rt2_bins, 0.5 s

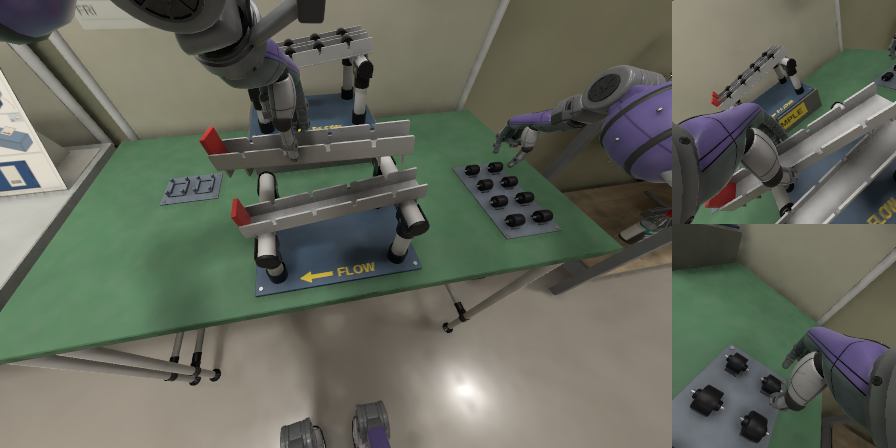R 577 -553 918, 0 0 -100, 100 0 0, 28, tips 15 17 124, 15 77 126, 6 43 74, -10 40 66. L 477 -17 1089, -3 -11 -99, -97 23 0, 38, tips 15 -19 124, 23 -72 125, 6 -72 125, -10 -43 55. Base. Head -11 52. Camera 169 -15 1277, 60 -12 -79, -20 -98 0

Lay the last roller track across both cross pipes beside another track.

0 128 128 128 128 128 128 181 128 128 128 128 128 128 128 128 128 128 128 128 130 110 93 127 129 165 193 128 128 128 128 128 128 128 128 128 128 128 128 128 128 128 128 128
